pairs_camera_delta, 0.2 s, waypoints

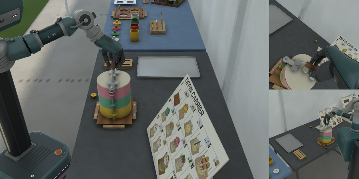R -87 -102 1225, -2 81 59, 100 4 -1, 14, tips 14 32 124, 24 60 126, 6 61 125, -10 43 56, -22 42 51. Base. Camera 867, -1 -82 -58

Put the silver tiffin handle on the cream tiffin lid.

position x=+0 y=+1 z=+1 grip=-14 thumb thumb_x=+0 thumb_y=+9 thumb_z=-2 index index_x=-1 index_y=-5 index_z=-2 middle middle_x=+0 middle_y=-5 middle_z=-2 ring ring_x=+0 ring_y=-1 ring_z=+0 little little_x=+1 little_y=-1 little_z=+1 | base forward=+0 left=+0 turn_left=+0.0
